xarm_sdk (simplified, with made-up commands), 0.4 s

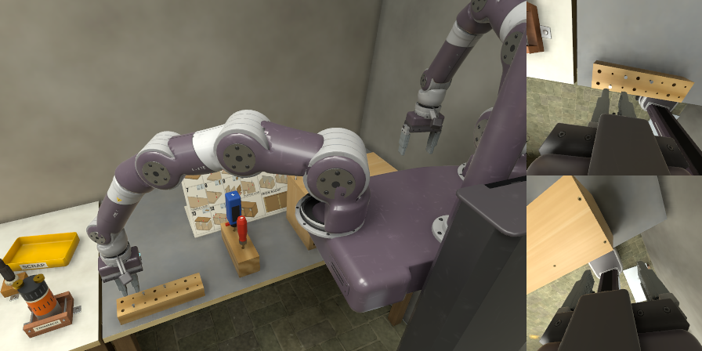R 380 -272 1122, -1 0 -100, -20 -98 0, 80. L 275 638 910, 0 -1 -100, 12 -99 1, 20. Base. Camera -359 435 1659, 79 -22 -57, -27 -96 -2
right.set_servo_cartesian([380.2, -272.4, 1122.5, 180.0, 0.3, -11.7])
right.set_gripper_position(725)
left.set_servo_cartesian([274.8, 638.3, 909.6, 179.6, 0.3, 6.6])
left.set_gripper_position(181)
base.move(0.0, 0.0, 0.0)

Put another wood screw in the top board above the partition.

right.set_servo_cartesian([380.5, -273.1, 1122.2, 180.1, 0.4, -11.7])
left.set_servo_cartesian([270.8, 646.7, 904.2, 180.2, 0.3, 6.7])
